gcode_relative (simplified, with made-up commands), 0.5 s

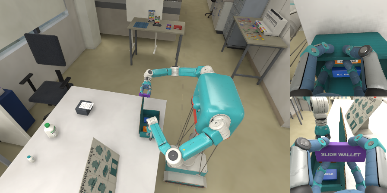R 531 -70 1161, -1 97 -26, 72 -18 -67, 51, tips 0 -31 122, 31 0 122, 0 33 122, -33 0 122. L 440 155 955, 0 -20 -98, 71 69 -14, 25, tips 0 19 123, 20 0 123, 0 -20 123, -21 0 123. Base. Camera 415 871 2097, 9 -70 -71, -99 -14 2

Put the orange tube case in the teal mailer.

T1 G91 G1 X0.1 Y13.7 Z-3.1 A0.0 B0.0 C0.0 S35.8
T1 M100 (middle) 0.0 1.0 0.0
T1 M100 (ring) 0.0 0.0 -1.0
T2 G91 G1 X0.4 Y0.5 Z-10.4 A0.0 B0.0 C0.0 S17.9
T2 M100 (thumb) 0.0 3.4 0.1
T2 M100 (index) -6.6 0.0 0.3
T2 M100 (middle) 0.0 6.4 0.3
T2 M100 (ring) 7.5 0.0 0.2
